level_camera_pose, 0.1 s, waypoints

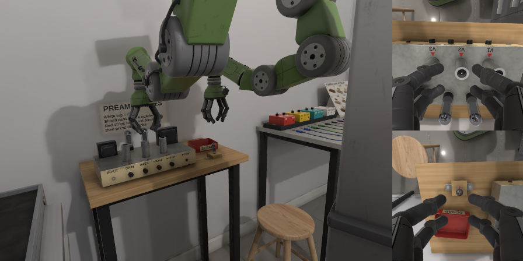R 77 186 980, 0 100 0, -86 0 -52, 31, tips 18 -24 147, 18 23 147, -18 23 147, -18 -23 147. L -200 186 845, 0 100 0, -86 0 -52, 40, tips 18 28 147, 18 -28 146, -18 -28 146, -18 28 146. Base. Camera 366, -1 23 97, 100 5 0
R519547495500600500414500448031t500500500i500500500m500500500r500500500 L450547461500600500414500448040t500500500i500500500m500500500r500500500 B500500500

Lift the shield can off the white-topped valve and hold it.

R519547495499600500415500448032 L450546461500600500414500449040 B509500499
